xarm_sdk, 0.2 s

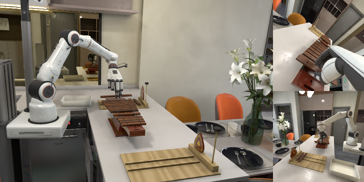R 505 300 157, 1 -4 -100, 18 -98 4, 19, tips 21 46 176, 33 87 178, 9 87 178, -14 61 80, -31 59 73. Base. Camera 444 -1320 589, 12 96 -24, 99 -11 5
arm.set_servo_cartesian([504.5, 300.3, 156.8, 177.9, -0.1, 10.4])
arm.set_gripper_position(120)
arm.move_thumb(21.1, 46.5, 176.3)
arm.move_index(33.2, 87.0, 177.7)
arm.move_middle(9.5, 87.1, 177.9)
arm.move_ring(-14.2, 60.8, 79.7)
arm.move_little(-31.1, 59.4, 72.6)
base.move(0.0, 0.0, 0.0)

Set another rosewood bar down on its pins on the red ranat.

arm.set_servo_cartesian([505.7, 300.8, 152.9, 179.2, 1.2, 9.9])
arm.set_gripper_position(29)
arm.move_thumb(22.4, 70.4, 168.3)
arm.move_index(31.5, 76.1, 174.0)
arm.move_middle(8.7, 74.9, 172.8)
arm.move_ring(-14.4, 60.7, 79.2)
arm.move_little(-30.2, 58.7, 73.0)
base.move(0.0, -0.1, 0.0)
